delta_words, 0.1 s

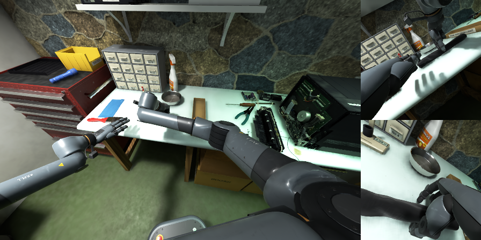R -115 524 538, -2 100 -1, 47 1 88, 31, tips 17 14 123, 26 78 125, 6 44 74, -13 40 66. L -322 531 387, 29 91 31, -31 39 -87, 28, tips 58 -103 74, 33 -143 97, 6 -153 102, -22 -141 101. Base. Head -11 46. Camera 1356, 0 72 70, 100 0 0

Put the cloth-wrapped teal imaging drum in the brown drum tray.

R down 6 open 3t500498500i500503500m500500501r500500501 L right 0i500500500m500499499r499497497 B500500500
